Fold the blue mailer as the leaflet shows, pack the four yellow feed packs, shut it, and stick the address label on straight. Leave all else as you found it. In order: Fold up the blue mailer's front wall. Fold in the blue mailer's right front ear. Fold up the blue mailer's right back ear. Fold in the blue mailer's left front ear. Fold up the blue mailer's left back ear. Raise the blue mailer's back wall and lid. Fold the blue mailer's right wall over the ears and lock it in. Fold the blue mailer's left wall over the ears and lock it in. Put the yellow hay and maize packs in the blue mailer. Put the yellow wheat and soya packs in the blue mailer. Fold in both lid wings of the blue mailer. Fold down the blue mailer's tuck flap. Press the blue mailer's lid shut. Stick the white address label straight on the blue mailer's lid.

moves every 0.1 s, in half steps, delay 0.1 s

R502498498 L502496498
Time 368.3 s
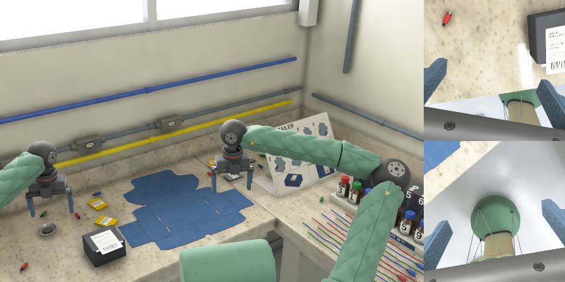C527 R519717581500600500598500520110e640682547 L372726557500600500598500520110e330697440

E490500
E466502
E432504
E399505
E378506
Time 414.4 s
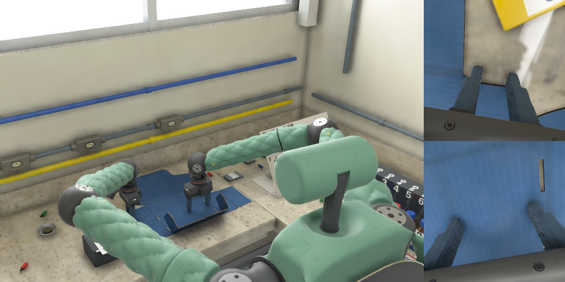C527 R488783646500600500581500559080e606683626 L419783631500600500448500585030e412687511

L507494504
L507492504503502499500
L510490503507502504500
L510492503514502507500
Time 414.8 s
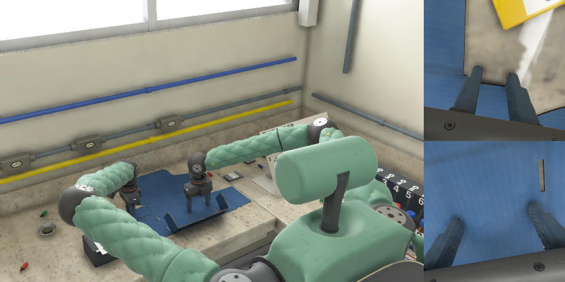C527 R488783646500600500581500559080e606683626 L419783631498600501448498585030e411686510

L510492503518502509500
L510492503519502507500
L512492504519502507500e496492494
L512494504519502507500e496494494
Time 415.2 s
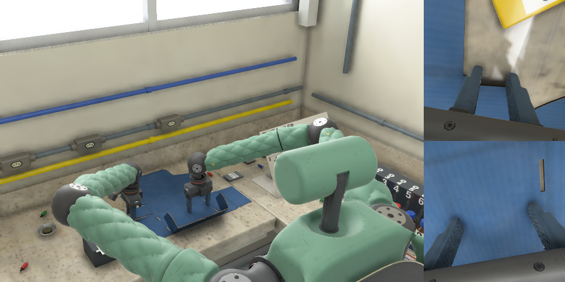C527 R488783646500600500581500559080e606683626 L420782631491599513448484584030e409682506

L512492504518502509500
L512494504516502508500
L512496504512496504500
L512496504506492501500
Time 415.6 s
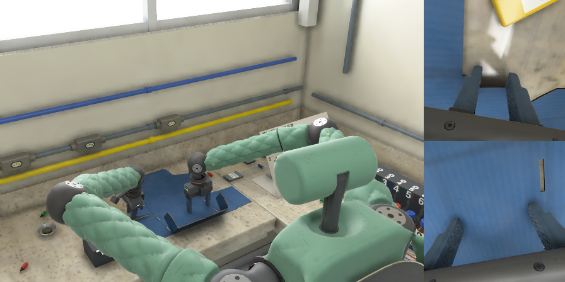C527 R488783646500600500581500559080e606683626 L420781632484596523449473582030e407679504

L512496504501490498500
L513496505501488498500
hold
hold
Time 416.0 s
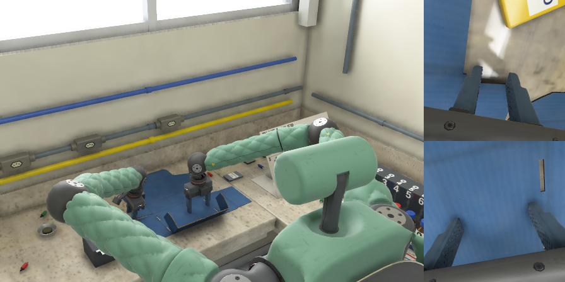C527 R488783646500600500581500559080e606683626 L420781631482596522443472577030e408678504

hold
L512494506506500492500
L511492505509500487500
L512492504510500485500
L510490503510500485500
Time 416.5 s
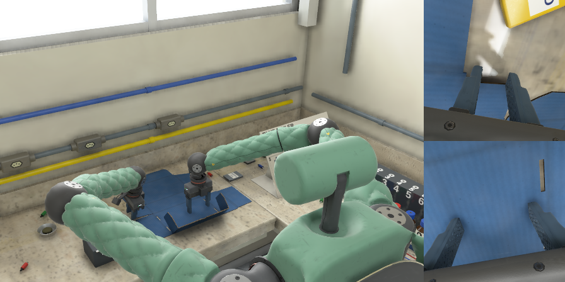C527 R488783646500600500581500559080e606683626 L420781632486596525442472576030e405680502

L511490505510500485500e493520492
L512490506512500486500
L512490506512500486500
L514488507511498483500
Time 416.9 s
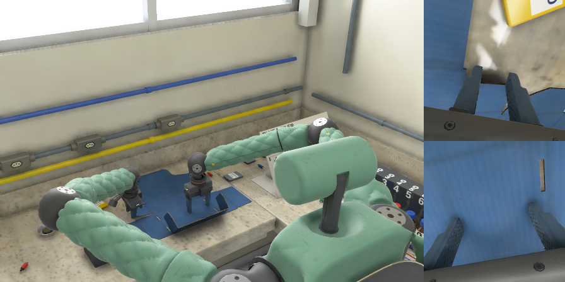C527 R488783646500600500581500559080e606683626 L420779632494595530440473575030e403681498

L516486508512498481500
L518482509513500482500
L522478514513500484500
L532472521510500485500
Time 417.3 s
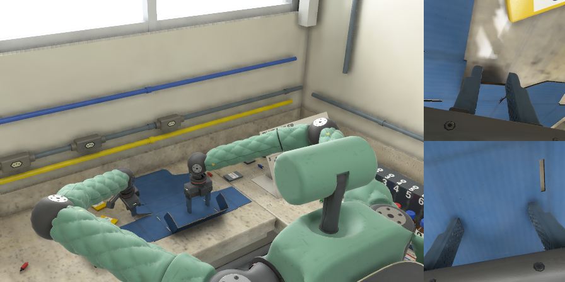C527 R488783646500600500581500558080e606683626 L421776632505592538436474572030e399685492

L551466532507500490500
L566466542503500495500e529498548
L577478548494502495500e544502569
L579500549488506489500e552524580
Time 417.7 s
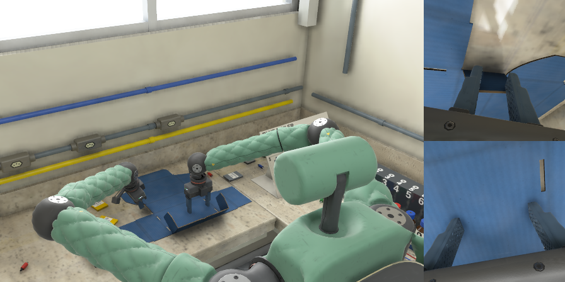C527 R488783646500600500581500558080e606683626 L431770640511591540435476572030e404684499

L573530546481508484500
L561550540478510482500
L541550525479510485500
L522540514484508487500
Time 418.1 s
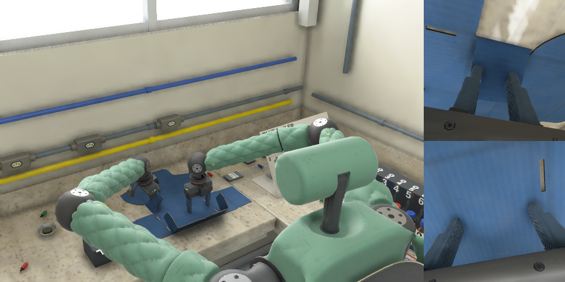C527 R488783646500600500581500558080e605683626 L445777649523594526438494578030e414694514

R500526496 L509520505491504491500
L503504499496502498540
L498490495496502504540
L494478490491502509540
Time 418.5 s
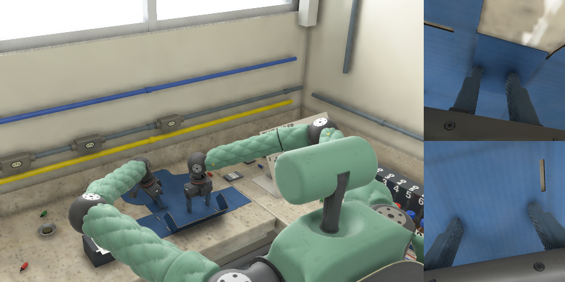C527 R488783646500600500581500558080e606683626 L447780650528594519440501580033e416697516

L489464486485502512540
Re482528500 L488460483481502515537e529466531
L483462480481504515500e531468531
Re480518499 L479470476481504515500
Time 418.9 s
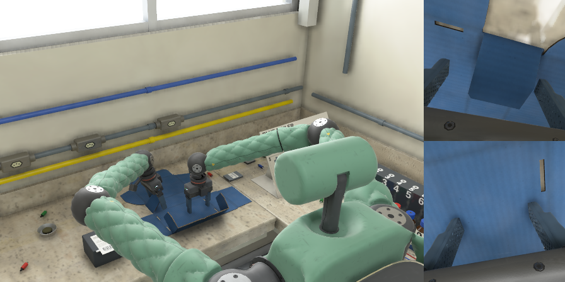C527 R488783646500600500581500558080e606684626 L445775647521597510441504581110e419690519

L474478471481504515500
L473482473484504514500
L476486477487502513500
L484490483488502510500
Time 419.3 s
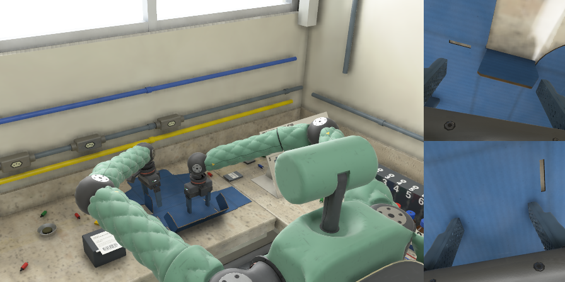C527 R488783646500600500581500558080e605683626 L440770642509599496443509582110e421683521

L490494488
hold
hold
hold
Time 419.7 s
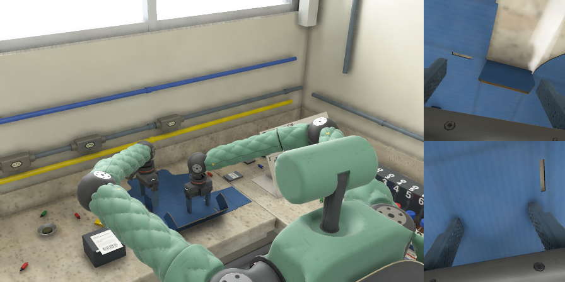C527 R488783646500600500581500558080e605683626 L438769640506599492443510582110e422682522

L503500495
L505502494
L508494488
L511482483
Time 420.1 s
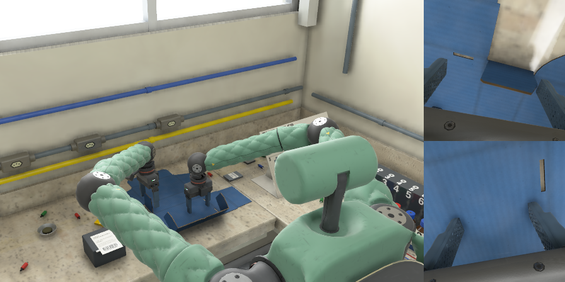C527 R488783646500600500581500558080e605683626 L439769640506599492443510582110e421682521

L514474476498502499500
L517472471496502498500
L523470463492500494500e499492497
L530468455488500492500
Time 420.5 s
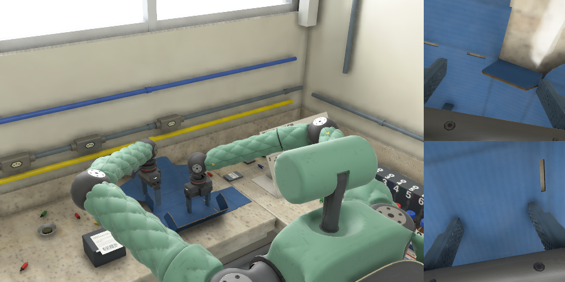C527 R488783646500600500581500558080e605682626 L441764636506599491444511582110e419679519

L534474450487500491500
L537482445487500491500
L538494443490500493500
L538506443e488502487
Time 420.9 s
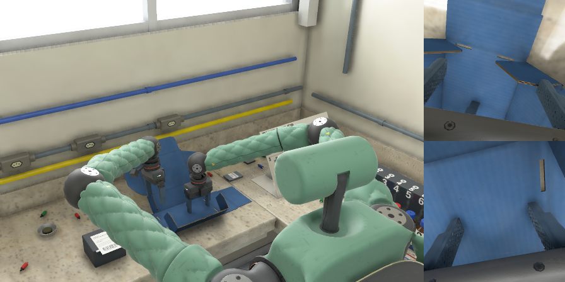C527 R488783646500600500581500558080e605683626 L448758626511598484444519581110e416675514

L532516449495500497500
L527520455
L518520473
L509520487
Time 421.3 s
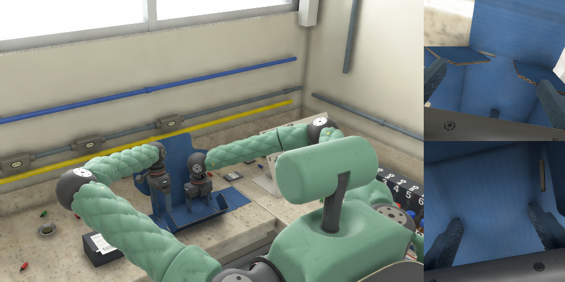C527 R488783646500600500581500558080e605683626 L454760617511598483444521581110e412673510

hold
hold
hold
L501520494505502503500
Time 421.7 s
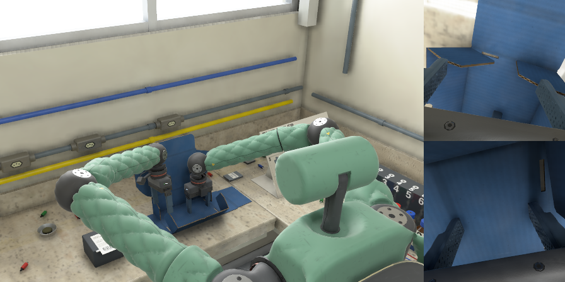C527 R488783646500600500581500558080e605683626 L455761617511598483444520580109e412673509

L502526492512502506496
L500524496509502505500
L496518503502500501488
L496518504
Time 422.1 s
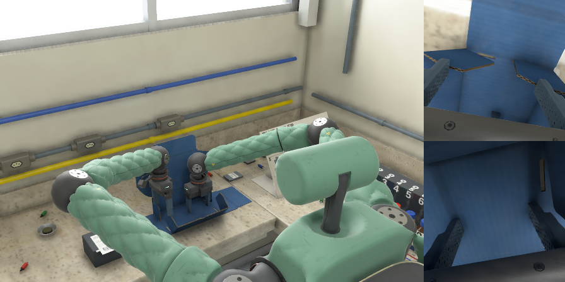C527 R488783646500600500581500558080e605683626 L455762616507599490444512582097e410672507

L496516504500500500493
L495518506502500501500
L495518506504500502493
L495518506
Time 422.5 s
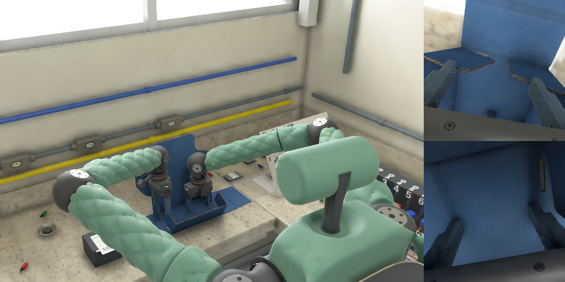C527 R488783646500600500581500558080e605683626 L454763618506600492444510582081e411673507

L495518506503500504494
L494518508504500504500
R500524496500500500460 L495518506505502503494e507510513
R500512496500500500460 L493520505507502504500
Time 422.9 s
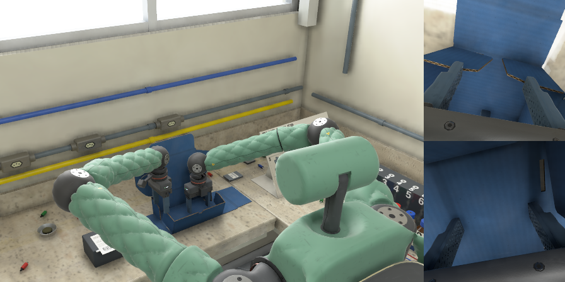C527 R488783646500600500581500558080e605683626 L453763620503600496443505582067e411672508

R500496496500500500460 L493518505509500505497
R502482496500500500460 L495518502505500503500
R504464500500500500460
R516446508500500500460
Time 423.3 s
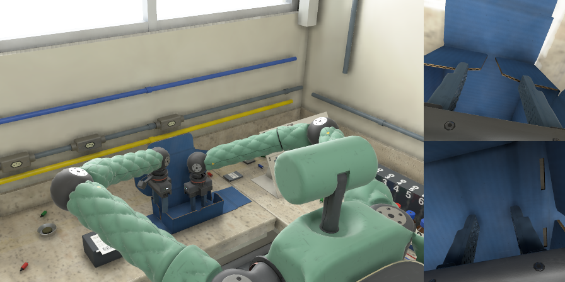C527 R488781646500600500581500558040e605682626 L452764621500600502443499582063e411670506

R529436517
R545428527
R554424534500502500500 L501516498496500498503
R562428541500510500500e548476498 L504516500
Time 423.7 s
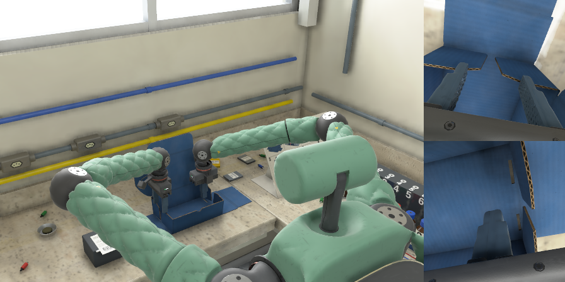C527 R495768651500600500581500559000e613677626 L452764621500600502443498582063e410670506

R568438543500522500529e547478497 L508518502
R564470541500542500500e539492497 L510518503
R558500536500558500500e531508500 L509518505496500498503
R553516533500566500500e520510501 L509518505
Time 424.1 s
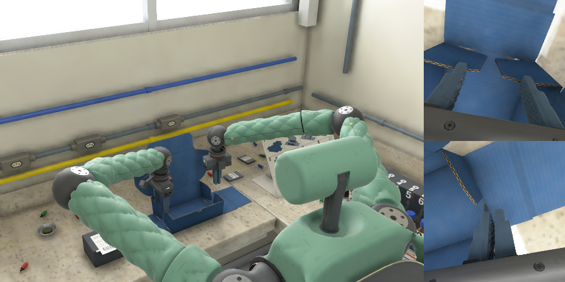C527 R508758660500600500592500540015e626671625 L453763622500600501443499582067e411670507

R553518533500570500500 L510520503
R551518532501570498500
R552520531501570498500
R548518529500568500500
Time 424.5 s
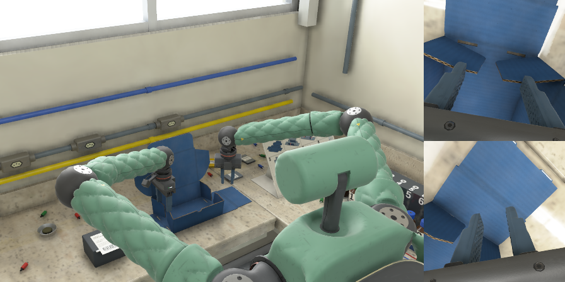C527 R519763667500600500600500491029e633672625 L455764624500600501443499582067e412670509

R550518530500570500500e516510499
R552518531500570500500
R549518532500568500500
R548528529500560500500
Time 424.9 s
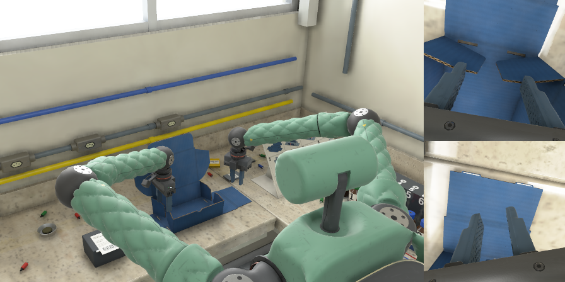C527 R531768675500600500579500439029e642673624 L455764624500600501443499582067e412670509

R541538525500550500500
R528552516501532498500
R514558507e479530507
R504542500500502500500
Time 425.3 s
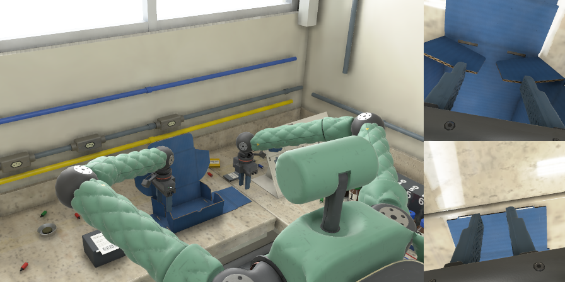C527 R537776679500600500562500421029e644676624 L455764624500600501443499582067e412670509

hold
hold
R499496497
hold
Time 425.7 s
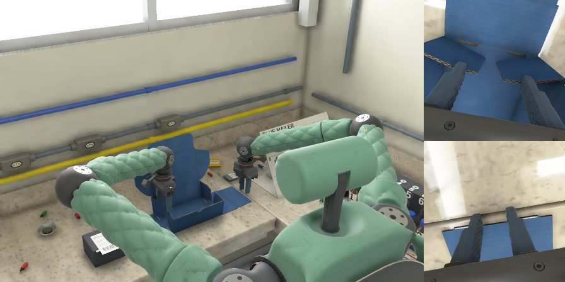C527 R538780679500600500562500421029e643678624 L455764624500600501443499582067e412670509

R498510499
R497518501
R496516498
R494504495
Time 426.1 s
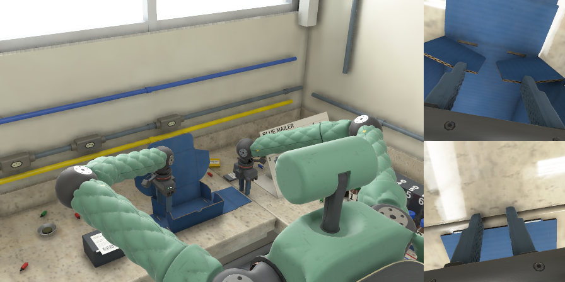C527 R538783680500600499562500421029e642679625 L455764624500600501443499582067e412670509

R491498491
R489498490
hold
R494496495500498500500
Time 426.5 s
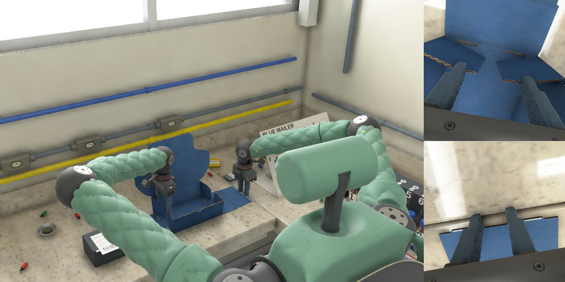C527 R537783679500600500561500421029e642680625 L455764624500600501443499582067e412670509

R494494495
R494490495502498501500
R492490494506498505500
R492490494512498511500
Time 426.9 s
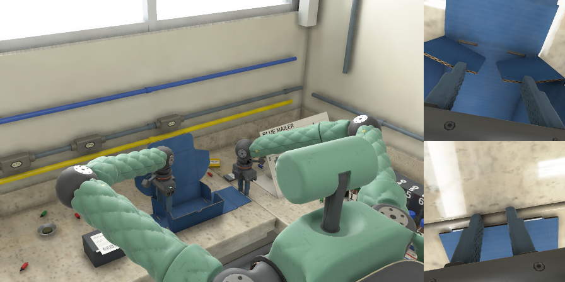C527 R537783679500600501562501421029e642679625 L455764624500600501443499582067e412670509

R495492493515500514500
R496492494515500514500
R496492496515498514500
R494490495515498514500
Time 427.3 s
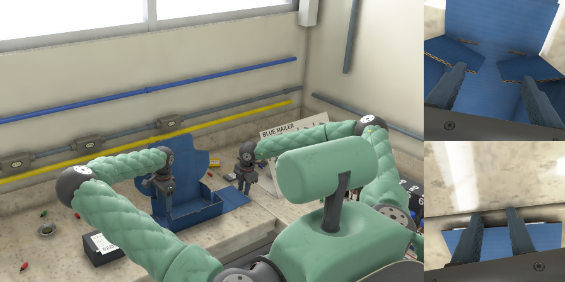C527 R536782679492599512561514422029e647679624 L455764624500600501443499582067e412670509

R494492495515500514500e513502497
R494492495514500512500
R496494496510504507500
R495496493504508504500
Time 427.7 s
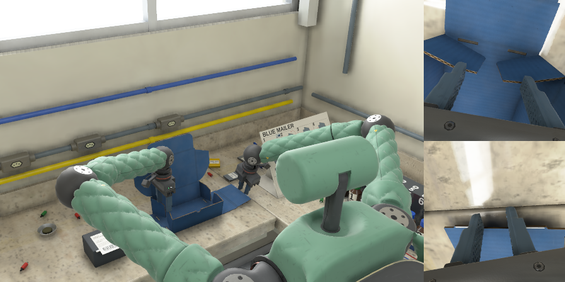C527 R536781678483596523558528424029e653678622 L455764624500600501443499582067e412671509

R495496493501512503500
R496496494500512500500
R496496494500508500500
R494496495
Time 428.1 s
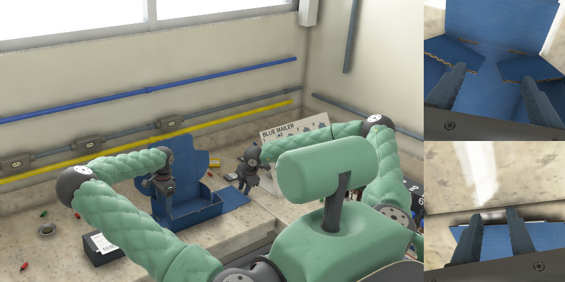C527 R536781678485596525552529420029e653677622 L455764624500600501443499582067e412671509

hold
hold
R489476495493500510500
R486456493486500520500
R482442491482500527500 L498516495
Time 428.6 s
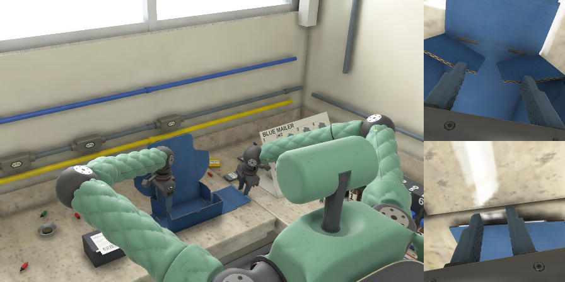C527 R535779678481596522551528419029e656678621 L455764624500600501443499582067e412671509

R480440486479500532500
R465434480474500538500
R454432475472500542500e520530497
R446432473477498537500
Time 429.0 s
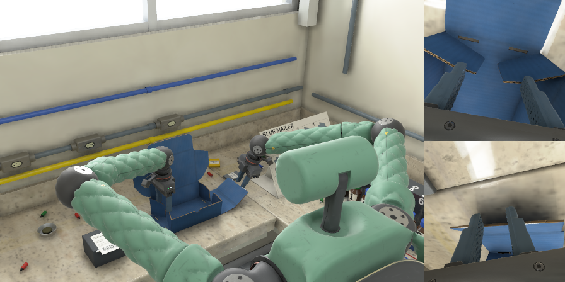C527 R530767675460591506545526414029e664682619 L455764624500600501443499582067e412671509

R448444474488492528492
R457460478508478515500
R469474482526464506482
R475480483538452504500
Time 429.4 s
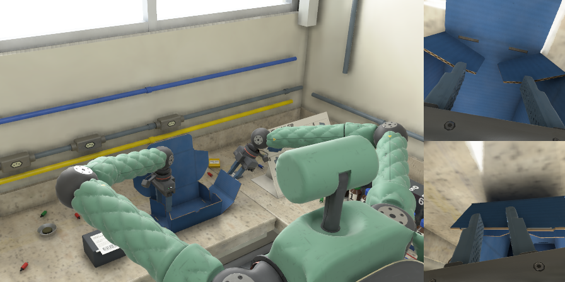C527 R521757671445584499549531419029e664684620 L455764624500600501443499582067e412671509

R473480482543446504471e481504506
R472478479544446502500e479500507
R468476475544446502500
R470482476544446502500
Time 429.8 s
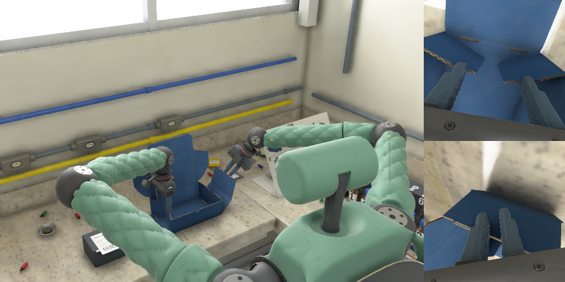C527 R515753668443582503573552455000e662683620 L455764624500600501443499582067e412671509

R468486475547444501506
R468488475547444501500
R468488475546446503509
R468492475544446502500e476510508
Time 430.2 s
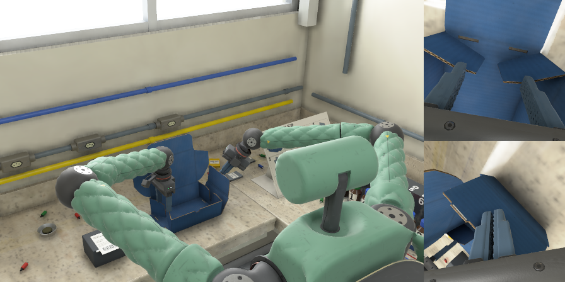C527 R510751664441580506580559499002e661684620 L455764624500600501443499582067e412671509

R470498476541450503524e473510509
R466508474532460503500
R468518475520476501531
R470538476509488500500
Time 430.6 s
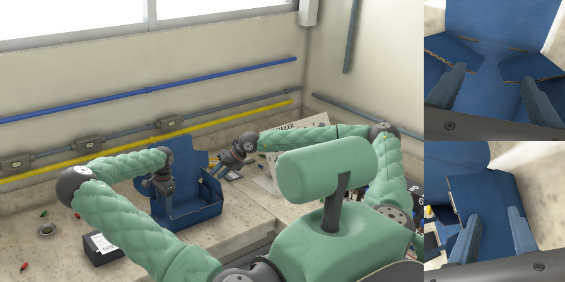C527 R502751659436577507571554545044e657686622 L455764624500600501443499582067e412671509

R476544481
R485534486
hold
hold
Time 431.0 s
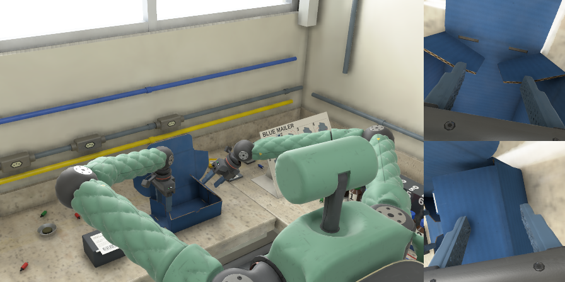C527 R498759656436576507569554549062e654689623 L455764624500600501443499582067e412671509

hold
hold
R488504489506502488500 L498516495500500500497
R474510480513502479500 L498516495499500502492
